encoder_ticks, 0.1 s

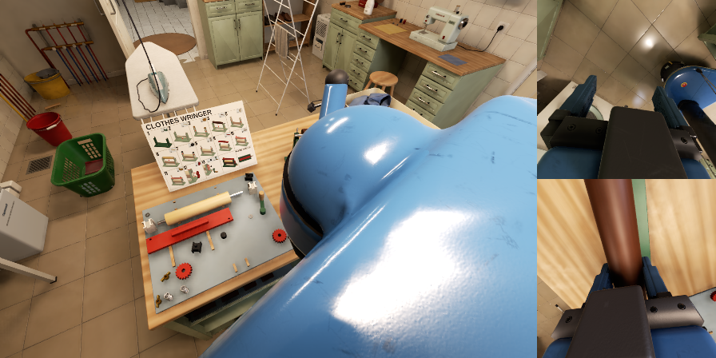R joints 69 52 58 -10 -107 66, 275 -820 1033, -13 -11 -98, -67 74 0, 50. L joints 62 26 71 0 -97 -62, 322 669 843, 0 0 -100, 0 -100 0, 94. Torso joints 706. Base. Head -55 51. Camera 74 -64 1627, 36 -52 -77, -82 -57 0
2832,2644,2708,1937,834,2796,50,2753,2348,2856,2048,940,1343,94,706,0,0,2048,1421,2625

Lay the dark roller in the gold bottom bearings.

2831,2620,2687,1939,879,2805,41,2754,2350,2851,2048,942,1342,94,706,0,0,2048,1422,2625
